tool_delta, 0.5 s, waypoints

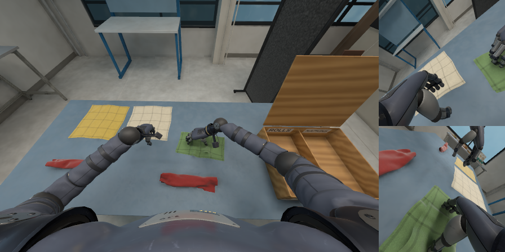R 47 701 370, -1 100 1, -99 -1 12, 96, tips 15 -12 123, 21 100 125, 4 103 125, -12 99 122, -28 99 105. L -208 602 350, 0 100 0, -1 0 -100, 52, tips 15 -14 124, 21 -80 125, 4 -81 125, -13 -81 122, -28 -83 109. Base. Head 0 54. Camera 715, 0 81 58, 100 0 0

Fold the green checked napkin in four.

R500499502500500500470t500524504i500488501m500493501r500497500l500498501 L500500500t500500500i500501500m500500500r500500500l500500500 B500500500 E500500
